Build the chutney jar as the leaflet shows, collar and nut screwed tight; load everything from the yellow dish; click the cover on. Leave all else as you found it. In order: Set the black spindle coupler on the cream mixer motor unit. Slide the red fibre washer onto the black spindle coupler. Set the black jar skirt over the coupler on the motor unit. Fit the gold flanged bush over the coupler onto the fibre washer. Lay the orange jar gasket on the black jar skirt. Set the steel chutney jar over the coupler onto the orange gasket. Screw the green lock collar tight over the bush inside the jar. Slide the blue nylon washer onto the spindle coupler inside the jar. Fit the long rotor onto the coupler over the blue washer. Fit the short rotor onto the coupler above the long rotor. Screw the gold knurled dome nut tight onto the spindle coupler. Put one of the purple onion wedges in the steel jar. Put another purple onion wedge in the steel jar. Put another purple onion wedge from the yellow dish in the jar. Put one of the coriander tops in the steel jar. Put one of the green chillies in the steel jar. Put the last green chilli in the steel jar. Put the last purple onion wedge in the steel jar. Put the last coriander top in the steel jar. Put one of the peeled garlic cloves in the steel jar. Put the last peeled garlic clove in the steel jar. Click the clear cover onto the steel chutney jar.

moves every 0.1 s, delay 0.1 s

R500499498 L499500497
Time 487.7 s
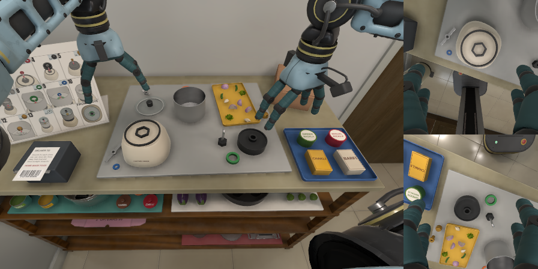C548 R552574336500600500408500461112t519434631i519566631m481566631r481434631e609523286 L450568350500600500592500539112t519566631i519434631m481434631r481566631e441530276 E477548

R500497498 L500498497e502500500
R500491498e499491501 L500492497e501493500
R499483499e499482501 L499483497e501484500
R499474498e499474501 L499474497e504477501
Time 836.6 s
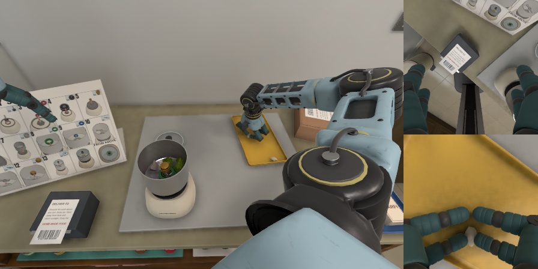C546 R554646391518597516567500426000t519493609i519508609m481511610r481489610e583555327 L406568319500600500569500573112t519566631i519434631m481434631r481566631e428531248 E454546

Rt500500499i500500499m500498498r500502498
Rt500500499i500499499m500495498r500505498
Ri500499498
Rt500502499i500497498m500495498r500505498
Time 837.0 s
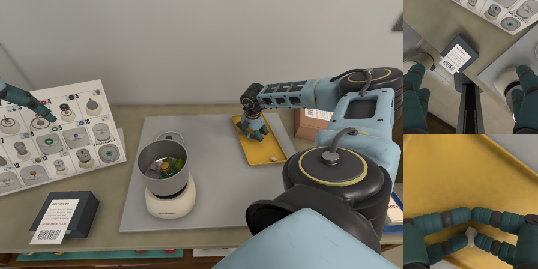C546 R554646390518597516567500426000t519493609i519507609m481511609r481489609e583555327 L406568319500600500569500573112t519566631i519434631m481434631r481566631e428531248 E454546

Ri500496498m500494497r500506497
R500497499t500501499i500499499m500496498r500504498
R500495499
R500490499
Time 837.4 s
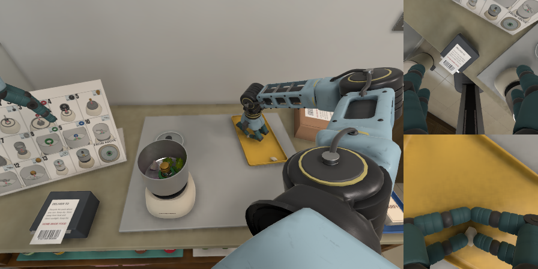C546 R554646391518597516567500426000t519494608i519507608m481510609r481489610e583554327 L406568319500600500569500573112t519566631i519434631m481434631r481566631e428531248 E454546

R500486498
R498481500
R496477504
R492477508
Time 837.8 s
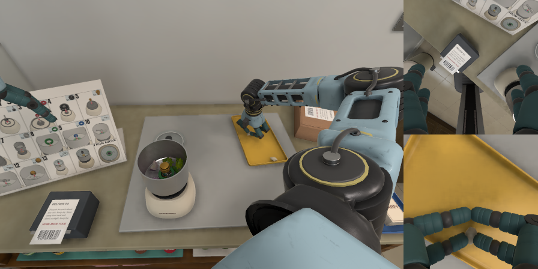C546 R553641391518597516567500426000t519494608i519507608m481510609r481489610e584553326 L406568319500600500569500573112t519566631i519434631m481434631r481566631e428531248 E454546

R490481509
R491486508
hold
hold
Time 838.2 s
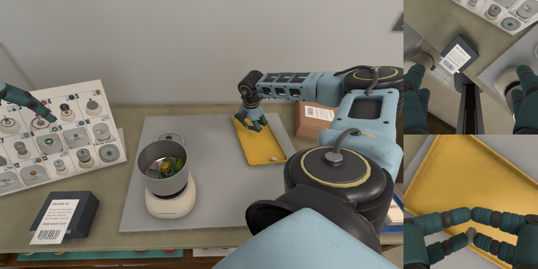C546 R551636394518597516567500426000t519494608i519507608m481510609r481489610e583554327 L406568319500600500569500573112t519566631i519434631m481434631r481566631e429531247 E454546

hold
R500498499
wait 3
R496492495500497500500
R491485490499493500500
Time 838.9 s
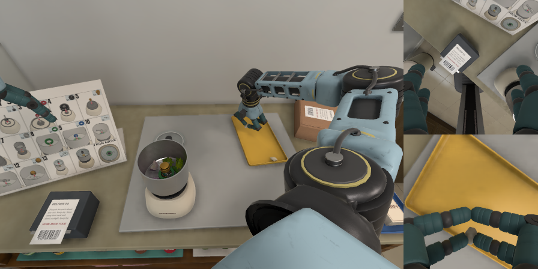C546 R550636394518597516567500426000t519494608i519507608m481510609r481489610e583554327 L406568319500600500569500573112t519566631i519434631m481434631r481566631e428531247 E454546

R481478480497484501500
R472473470495476501500
R462470462494469501500
R457468456493465501500
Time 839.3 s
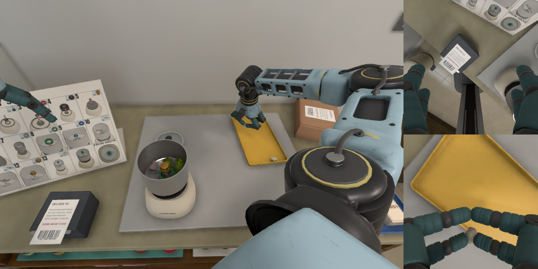C546 R544629388515598516579498439000t519494608i519507608m481510609r481489610e586552325 L406568319500600500569500573112t519566631i519434631m481434631r481566631e428531247 E454546

R454467453493462501500
R453467452494460501500
R453467452494460501500
R453467451495459502500
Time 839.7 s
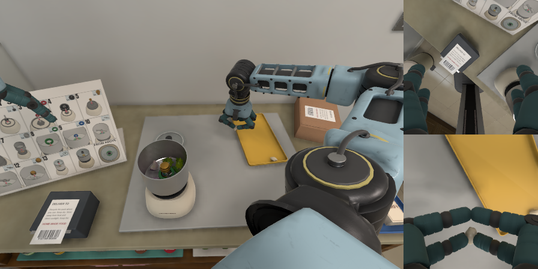C546 R530619374508599515597496476000t519494608i519507608m481510609r481489610e587550323 L406568319500600500569500573112t519566631i519434631m481434631r481566631e429531248 E454546

R452466451496459502500
R452466451496459502500
R452466451497460502500
R452467451498460503500
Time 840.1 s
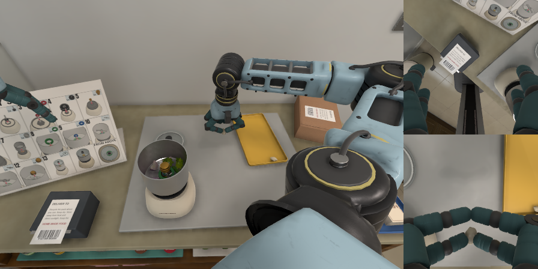C546 R515609360500599513598497519000t519494608i519507608m481510609r481489610e585550325 L406568319500600500569500573112t519566631i519434631m481434631r481566631e429531248 E454546

R452467451499459503500
R452467451499459503500
R452467451500459503500
R452470450501459504500e464500523 Le501502501
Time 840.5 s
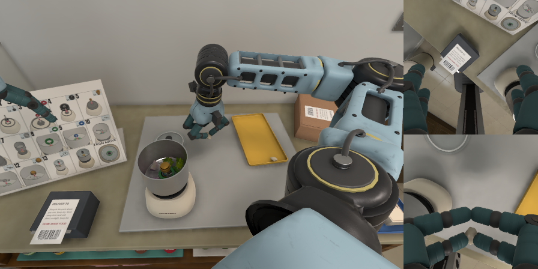C546 R500599345493599510581500559000t519494608i519507608m481510609r481489610e578552331 L406568319500600500569500573112t519566631i519434631m481434631r481566631e429531248 E454546

R451479450502459504500e460499523
R452490451503459504500
R459506457503465504500
R468519466502473504500
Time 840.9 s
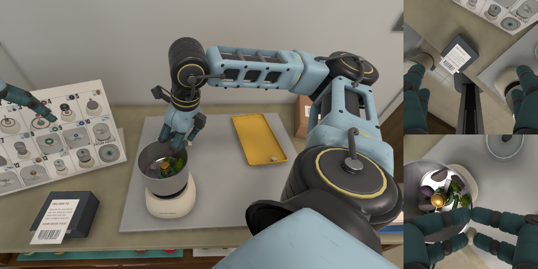C546 R485593330485599508548500588000t519494608i519507608m481510609r481489610e566552338 L406568319500600500569500573112t519566631i519434631m481434631r481566631e429531248 E454546

R480525478501483503500
R489525487
R495517494500496501500
hold
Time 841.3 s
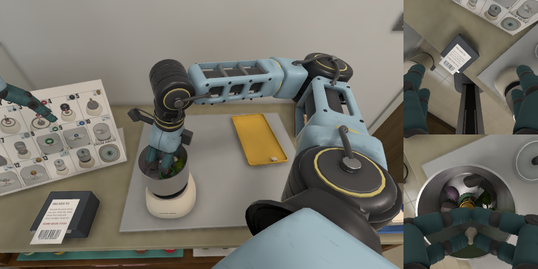C546 R478600324481598506531500595000t519494608i519507608m481510609r481489610e562554339 L407568319500600500569500573112t519566631i519434631m481434631r481566631e429531248 E454546

hold
R500501498
hold
hold
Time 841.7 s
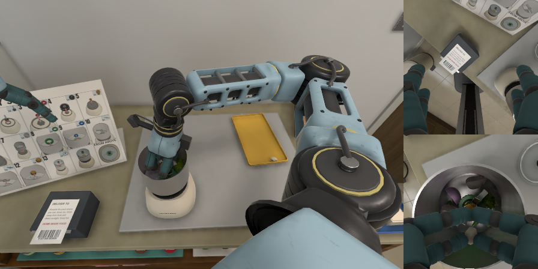C546 R478602323481598506530500595000t519494608i519507608m481510609r481489610e562554339 L406568319500600500569500573112t519566631i519434631m481434631r481566631e429531248 E454546

Rm500497498
Rt500497500i500502500m500499499r500501498
Rt500492501i500507501m500504500r500496499
Rt500490501i500510501m500507500r500493500
Rt500492501i500509501m500507500r500493500
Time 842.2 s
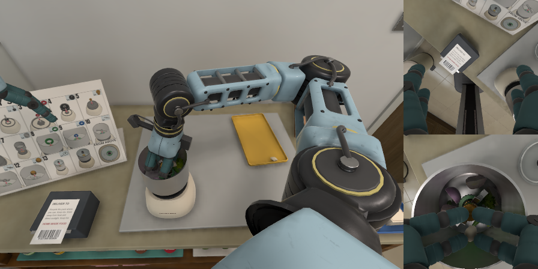C546 R478602323481598506530500595010t519487609i519513609m481513609r481486609e562555339 L406568319500600500569500573112t519566631i519434631m481434631r481566631e429531248 E454546

Rt500495500
hold
hold
hold
